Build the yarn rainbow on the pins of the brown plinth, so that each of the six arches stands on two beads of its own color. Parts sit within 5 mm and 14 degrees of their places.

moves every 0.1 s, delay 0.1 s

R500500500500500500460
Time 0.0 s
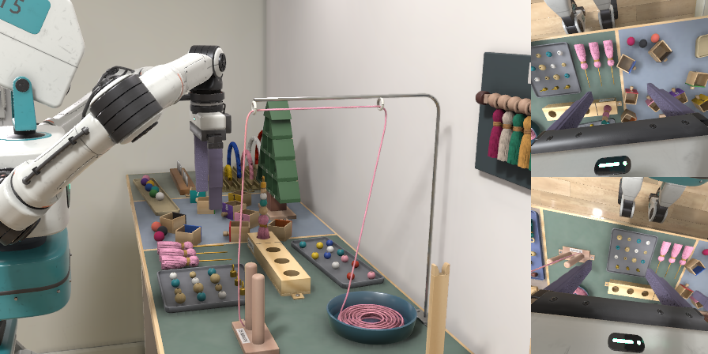C513 R471584554500600500472500596128e448530484 L464595636500600500472500596128e401540675

R500500500500505500460 L494500499
R500500500500513500460 L484500498
R500500500500523500500 L475500497
R500500500500532500500 L471500496
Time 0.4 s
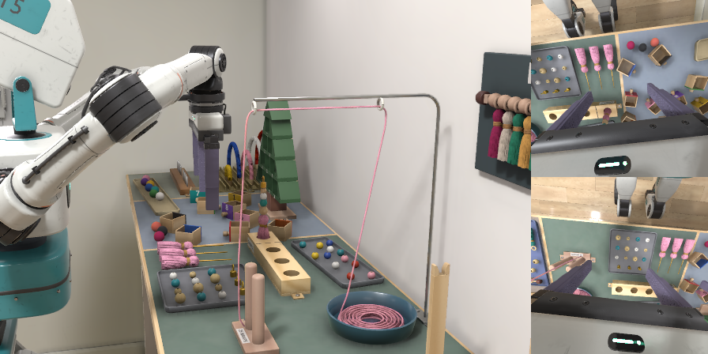C513 R471584554500600500486500599122e448530484 L459595635500600500472500596128e399540677

R500500500500532500460e493491501 L475500496
R500500500500526500460 L483500498
R500500500500516500460 L491500499
R500500500500506500476 L497500499
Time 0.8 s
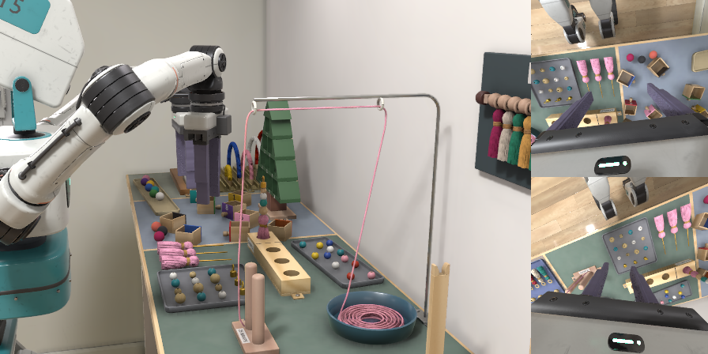C513 R471584554500600500530500595031e445526485 L450595634501600500472500596128e392540682

hold
hold
hold
R500498500 L500498500
R500492500e499491500 L500492500e499490499
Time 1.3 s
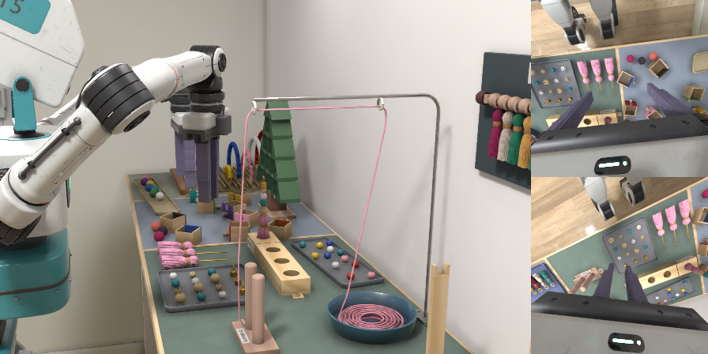C513 R471584554500600500531500595026e445526485 L450595634500600500472500596128e393540681

R500484500e499483500 L500484500e499482500
R500478500e500479500 L500478500e499478500
R500474500e499478501 L500474500e500477499
R500477500e499479500 L500476500e500478499
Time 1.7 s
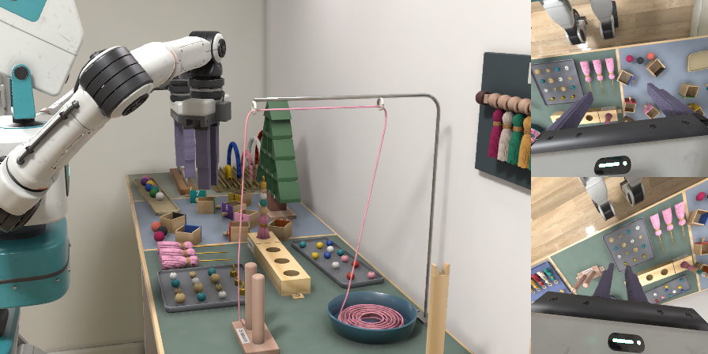C513 R471576554500600500531500595026e445520485 L450587634500600500472500596128e392534681

R500480500e500480500 L500480500e500480500
R500480500e500480500 L500481500e500480500
R500480500e500480500 L500481500e500480500
R500481500e500480500 L500480500e500481500
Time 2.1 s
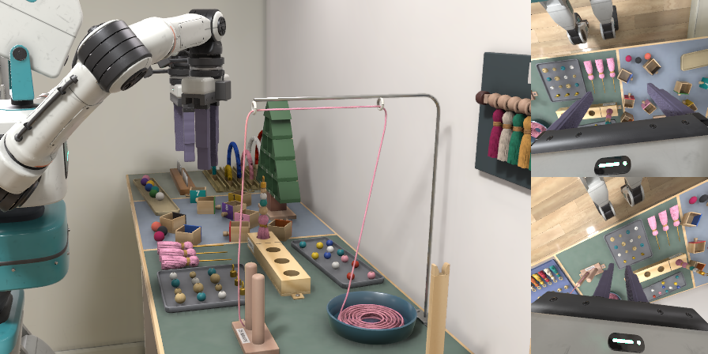C513 R471567554500600500531500595026e445511485 L450577634500600500472500596128e392524681

R500481500e500481500 L500480500e500481500
R500481500e500481500 L500481500e500481500
R500484500e501482499 L500484500e500482501
R500490500e501484499 L500490500e500485502
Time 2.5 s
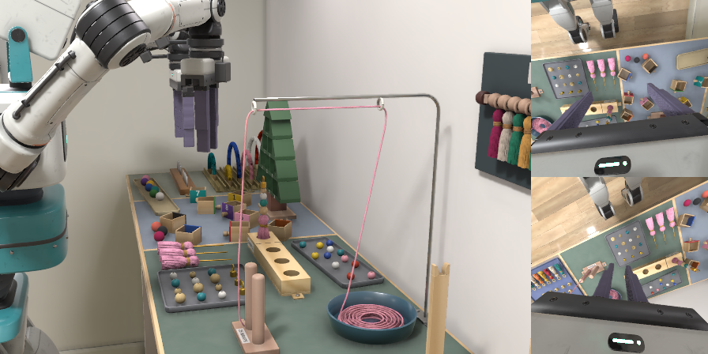C513 R471558554500600500531500595026e445500485 L449568634500600500472500596128e392514681

Re501492499
hold
hold
hold
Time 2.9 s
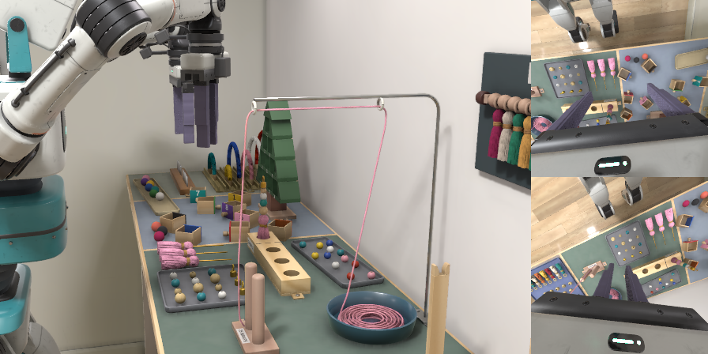C513 R471557554500600500531500595026e445498485 L450567634500600500472500596128e392512681

hold
B499500501
B497500506
B494500513
B490500522
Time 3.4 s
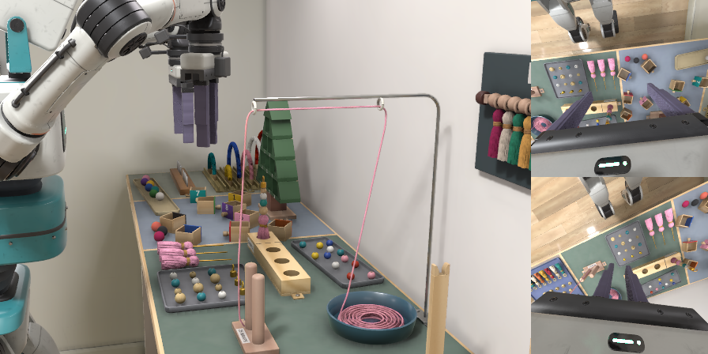C513 R471557555500600500529500596026e445498486 L448567635500600500471500596128e389512681

R499499501 L499499501 B486500530
B483499537
B480499544
R500500500 L499500500 B476499550
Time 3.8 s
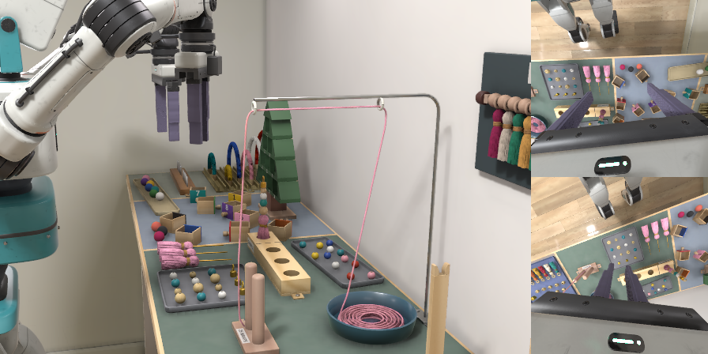C513 R464557564500600500520500598026e446498493 L434567641500600500462500592128e368512681

B473499556
B471498562
B469498567
B467498572
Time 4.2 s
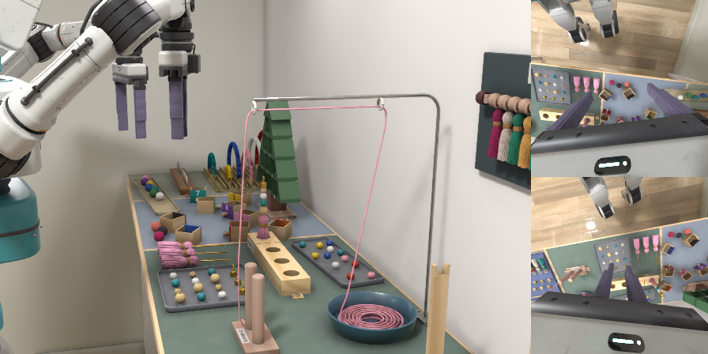C513 R451557578500600500502500600026e446498506 L407567648500600500446500584128e334512676

B465498575
B464497578
R500500500 B463497580
L500500500 B462497581
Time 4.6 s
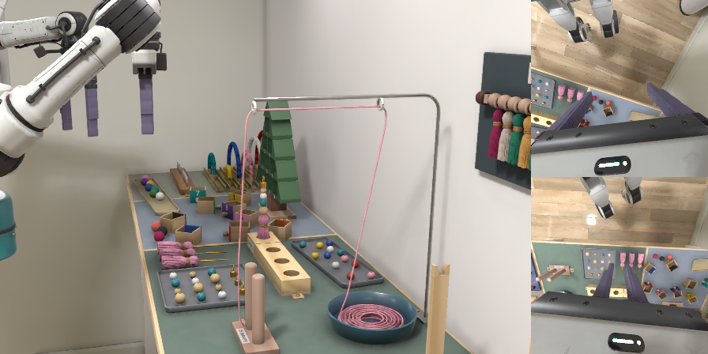C513 R433557591500600500482500598026e443498517 L376567651500600500430500571128e303512665

B462497582
B462497582
B463497580
B464497578
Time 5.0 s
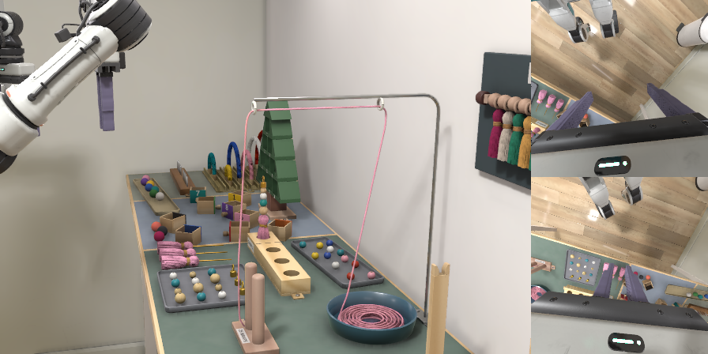C513 R408557602500600500458500591026e436498533 L338567645500600500414500552128e264512641

B465498576
B466498573
B468498569
B470498564
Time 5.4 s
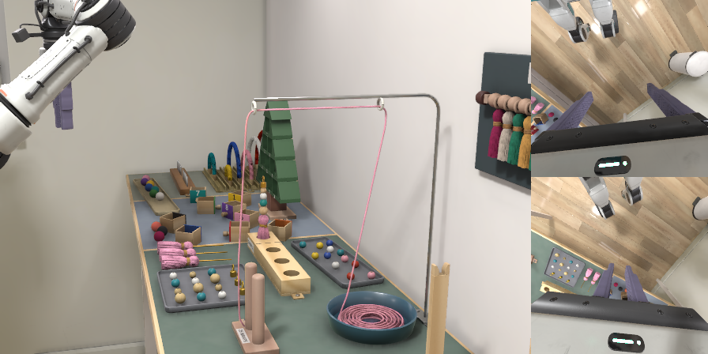C513 R383557605500600500438500578026e426498545 L304567631500600500405500530128e233512610

R501500500 B473498558
B476499552
L501500500 B479499546
B482499540
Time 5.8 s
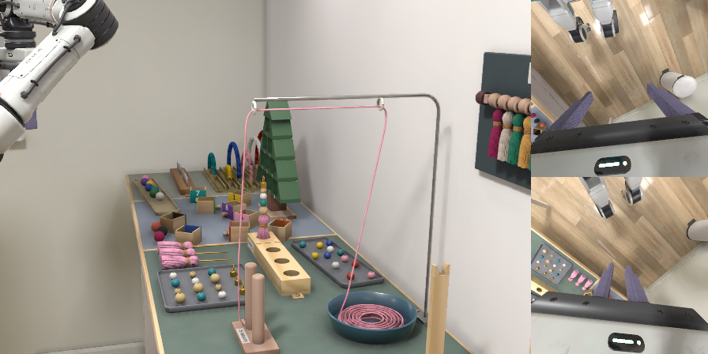C513 R363557604500600500425500566026e417498552 L281567615500600500401500512128e215512581

R501500500 B485500533
L501500501 B488500525
B492500516
R501500500 L501500501 B496500508
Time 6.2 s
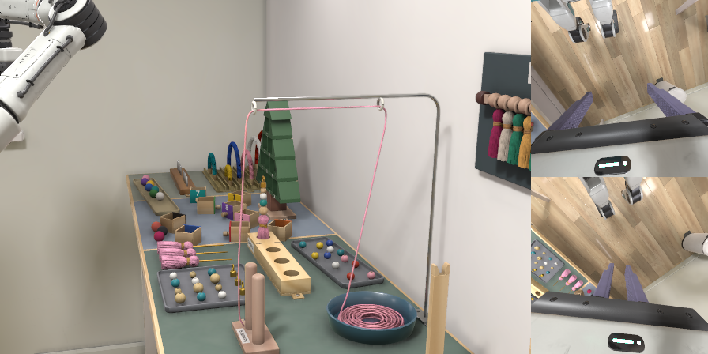C513 R352557601500600500418500558026e411498556 L270567604500600500400500502128e208512564

B501500502
B506500499
B511500497
B517500495
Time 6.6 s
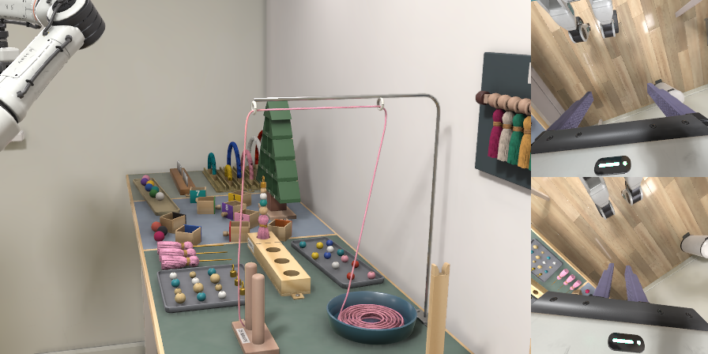C513 R351557602500600500417500556026e411498557 L269567604500600500400500501128e207512563

B524500494
B530500492
B535500491
B539499490
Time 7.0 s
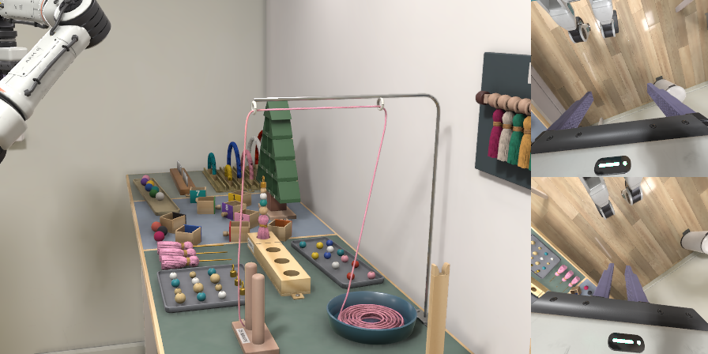C513 R353557611500600500419500558026e412498565 L271567615500600500400500502128e208512575

B544499489
B549499487
B554500486
B558500485
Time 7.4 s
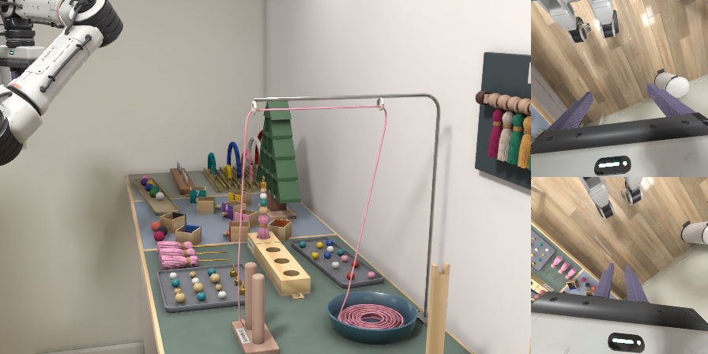C513 R358556629500600500421500561026e415498581 L275567635500600500400500506128e212512597

B561499484
B564499483
L501500500 B567499482
B569499482
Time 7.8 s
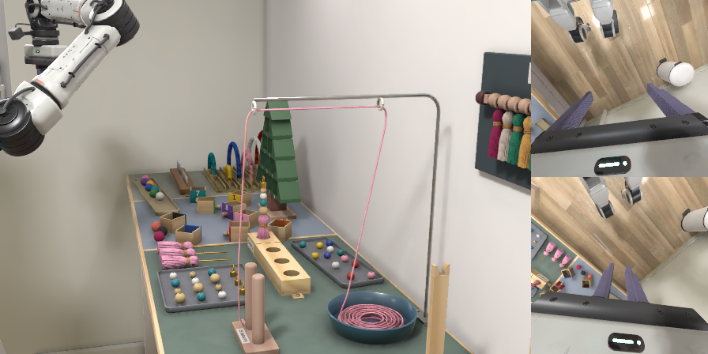C513 R365557653500600500424500565026e419498603 L283567664500600500401500511128e217512629

B570498482
B571498481
B572499481
B573499481
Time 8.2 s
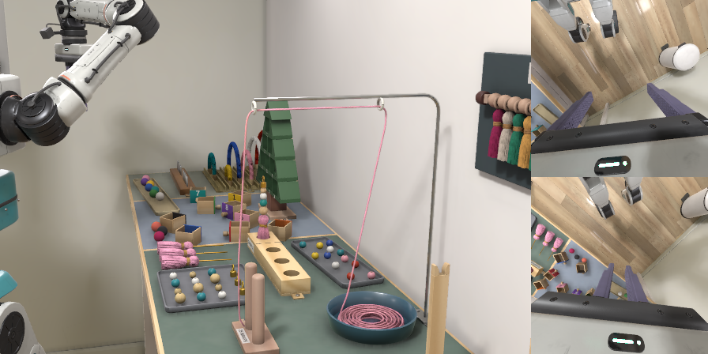C513 R375557681500600500427500569026e426498627 L294567696500600500401500516128e226512665

B573499481
B572499481
B570499482
B568499482
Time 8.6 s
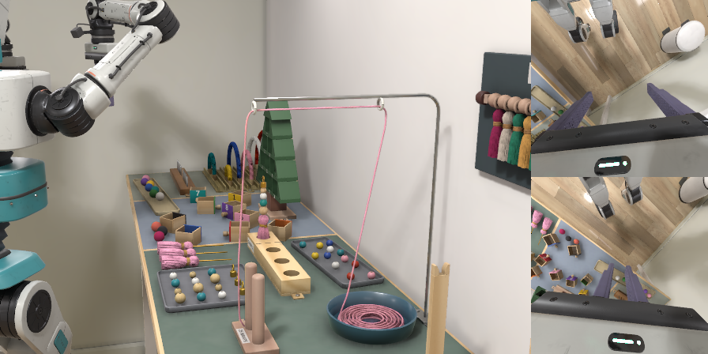C513 R386557710500600500432500573026e435498653 L306567729500600500403500522128e237512702

B566499483
B563499484
B560499484
B557499485
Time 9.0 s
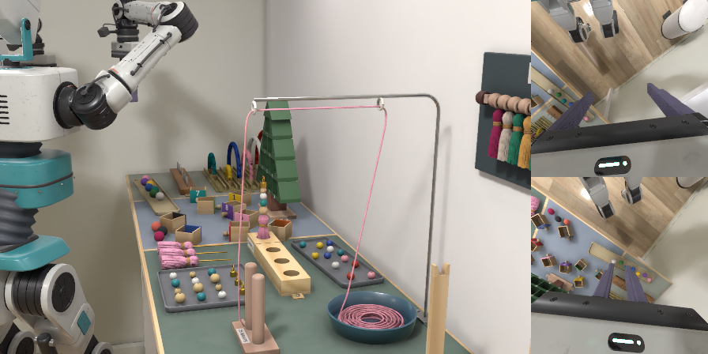C513 R398557735500600500436500576026e444498675 L319567759500600500404500527128e249512735

B553499486
B548499488
B543500489
B538500490
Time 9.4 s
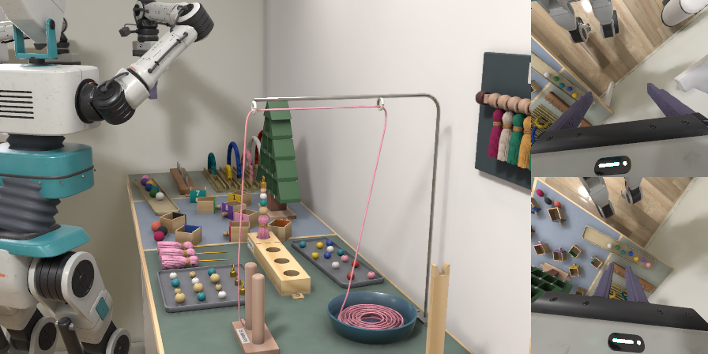C513 R409557755500600500439500579026e452498693 L331567782500600500405500531128e260512761

B533500491
B528500493
B522500494
B516500496
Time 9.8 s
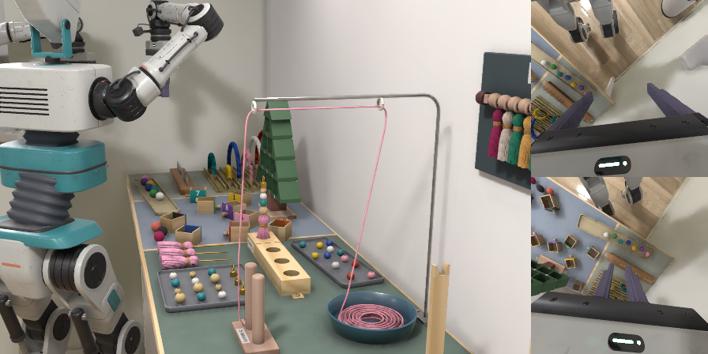C513 R417557768500600500441500581026e458498706 L340567797500600500406500534128e269512780

B510500497
hold
hold
hold
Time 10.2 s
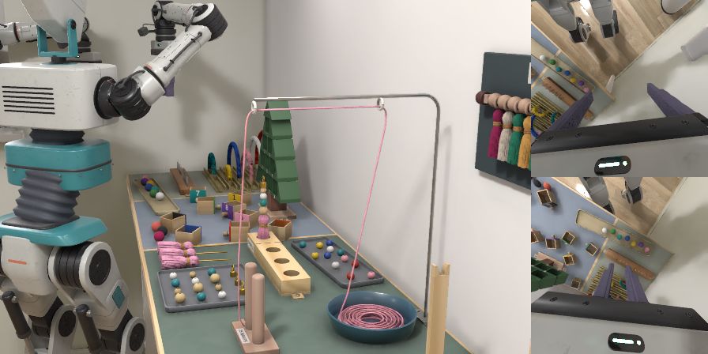C513 R419557771500600500442500581026e459498708 L342567801500600500406500535128e270512783

hold
hold
R505508493499504502500
R510517485499509503500
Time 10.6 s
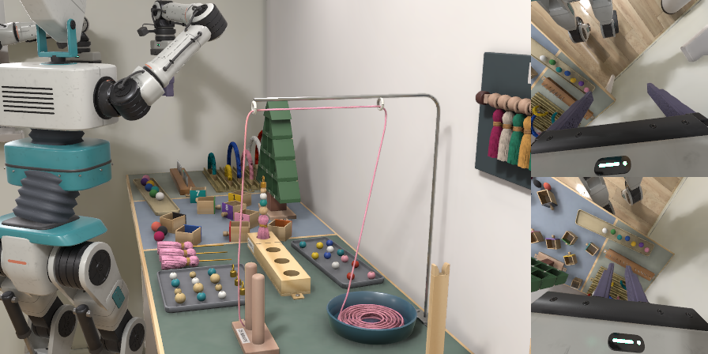C513 R419557770500600500442500582026e461499707 L342567801500600500406500535128e270512783

R516526479499513505500
R519532475499516507500
R519535472499517507500e529524465
R520535471499517507500e526526462
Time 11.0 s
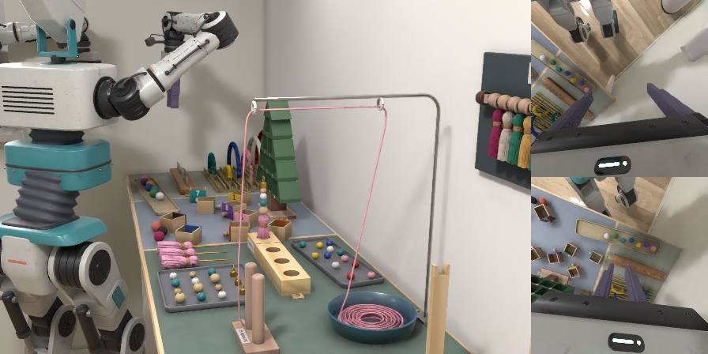C513 R425567762492600499458498591026e469505699 L342567801500600500406500535128e270512783

R520534470499518507500e525531459
R520534470500518507500
R519534470500517506500e520547456
R519533470500517506500
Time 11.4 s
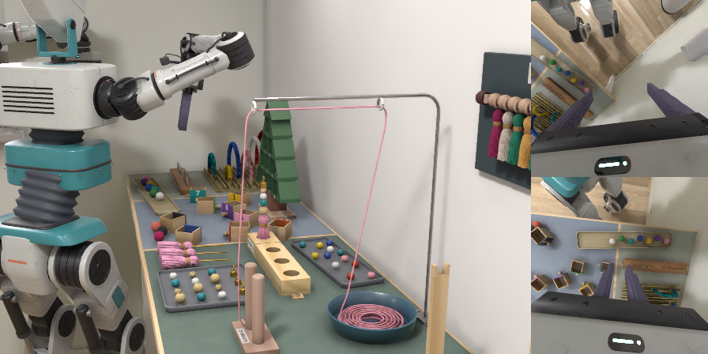C513 R434583749482598502484495599026e480519680 L342567801500600500406500535128e270512783

R519531469500518506500
R519529468500518505500
R520527467500518504500
R520525466500519504500e481554449
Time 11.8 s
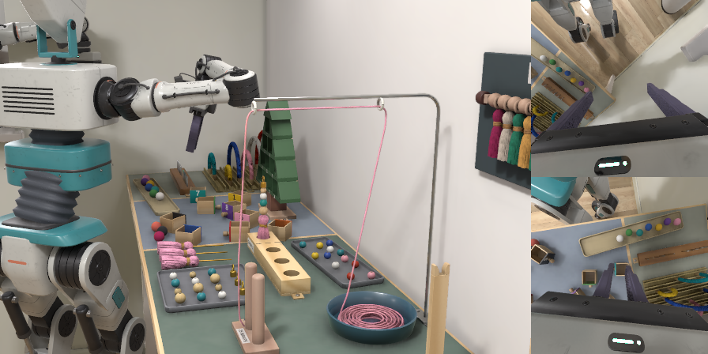C513 R442597735474596509512493599026e484543659 L342567801500600500406500535128e270512783

R521521464499519503500
R521519463498519502500
R521516463498518502500
R522512462497518503500e466516460
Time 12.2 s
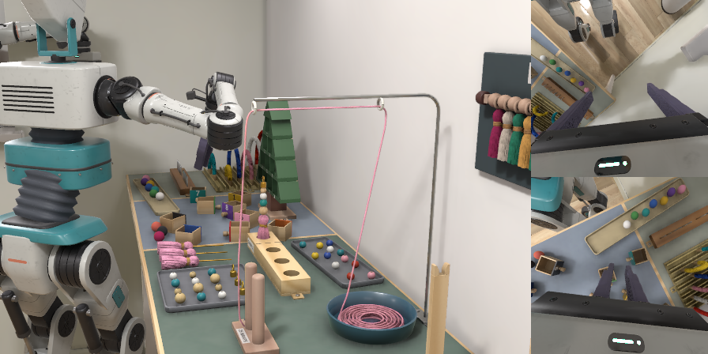C513 R451606720473595517540495591026e472566637 L342567801500600500406500535128e270512783

R524508461497518503500e467497461
R525504461496518502500e469484463
R525501461495518502500e472483470
R526499460495518502500e475482477
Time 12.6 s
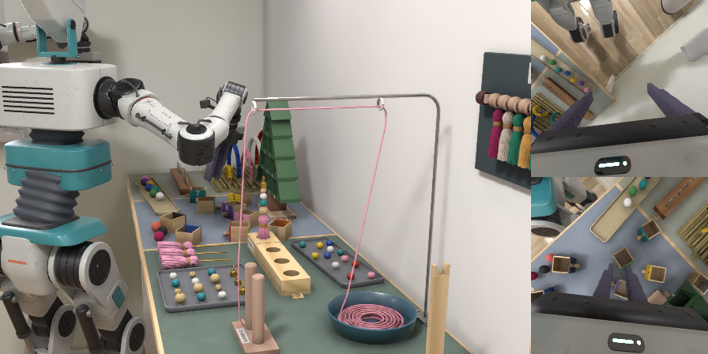C513 R462610700474594521567502574026e454566617 L342567801500600500406500535128e270512783

R527496460495518502500e476478478
R528494461495518502500e482478485
R529492461495518503500e486482489
R530491461495518503500e487479490
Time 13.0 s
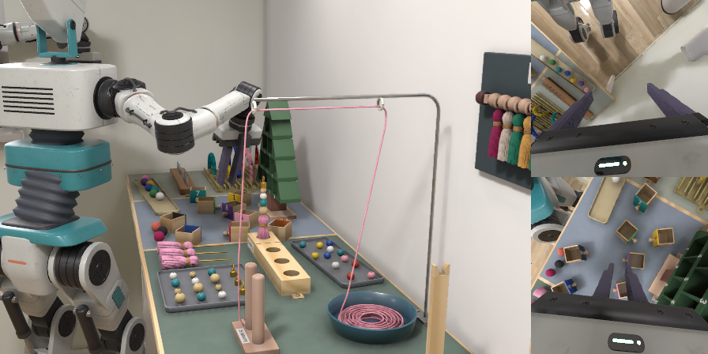C513 R474608683476595521584509553026e445558609 L342567801500600500406500535128e270512783

R530491462496519503500e490481493
R530491463496519503500e496486497
R530492464496518503500
R528492467497517502500e500483499
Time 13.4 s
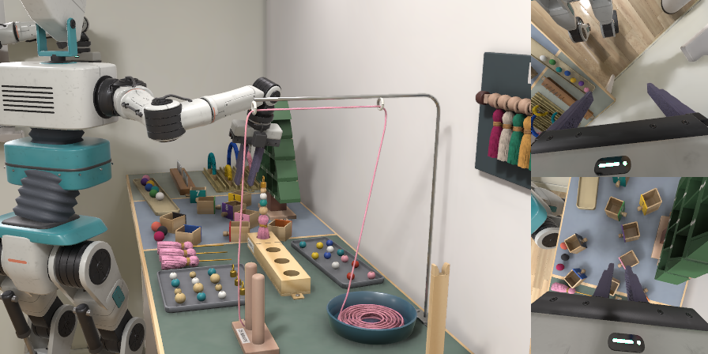C513 R486605668477595523594516530026e442552607 L342567801500600500406500535128e270512783

R518495480498510501500e499483500
R506499493499503500500e498491499
hold
hold
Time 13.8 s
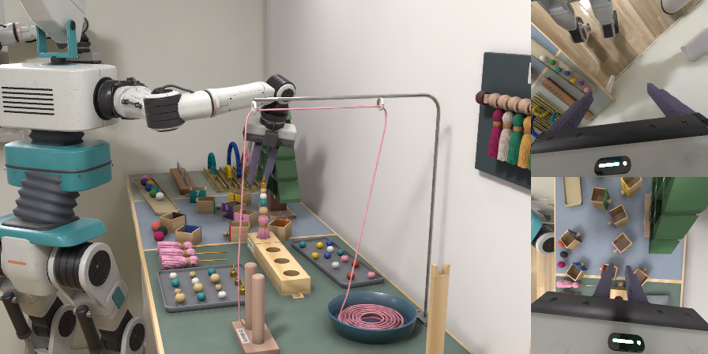C513 R494602659479595524597519514026e442547607 L342567801500600500406500535128e270512783

hold
hold
R513498486499508500500
R525496472499516501500
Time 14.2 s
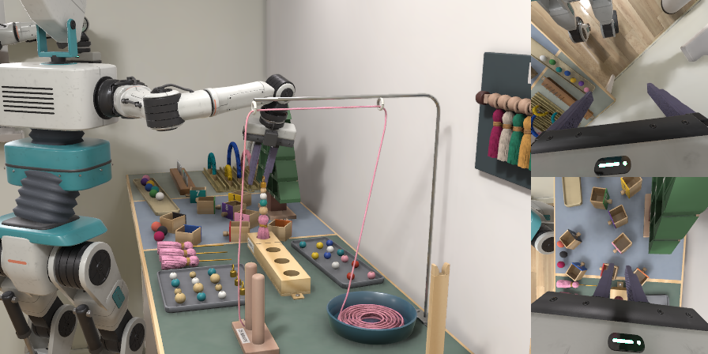C513 R494602658479595524598518512026e442546607 L342567801500600500406500535128e270512783

R529497467500519501500
R528499469500519501500e504501502
R527500470500519500500
R527502471500519499500
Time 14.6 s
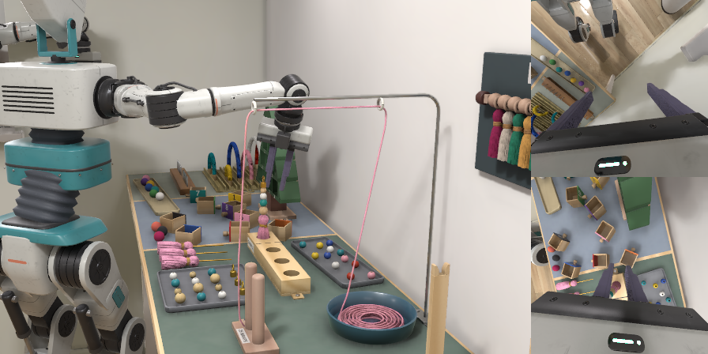C513 R507601644485595529597520484026e443545608 L342567801500600500406500535128e270512783

R526505471500519498500
R524506472500519498500
R523508472500519497500
R523510473499519496500
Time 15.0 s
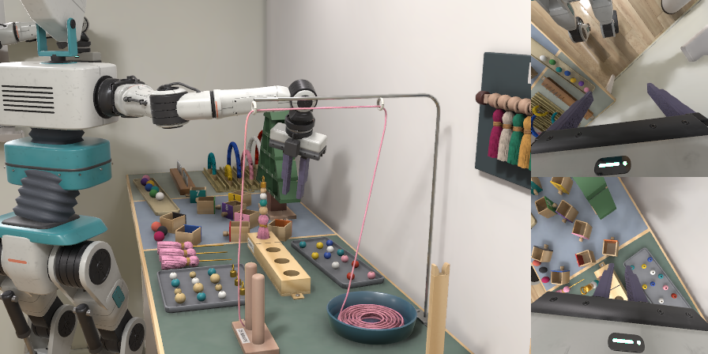C513 R518603631496595532588519457026e445545609 L342567801500600500406500535128e270512783

R522511473499519496500
R520513474499519496500e499509499
R520515474499518495500
R519516474499518495500
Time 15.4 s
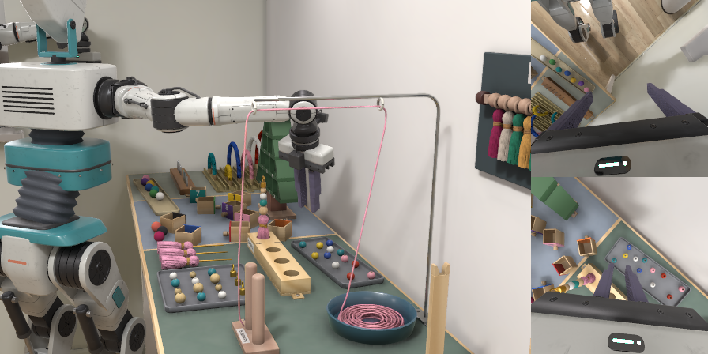C513 R528610618512594530571513431026e445549609 L342567801500600500406500535128e270512783

R518516474499519495500
R517518474498519495500
R517520473498518495500
R516521473498518495500
